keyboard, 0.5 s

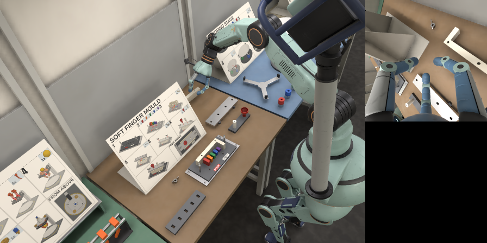R -65 1012 1154, -49 76 -42, 48 64 60, 37, tips 0 -27 146, 23 13 147, -23 13 146. Base. Camera 1146, -9 73 68, 99 12 0

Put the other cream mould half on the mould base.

> a25 r6 w58 i1 e1
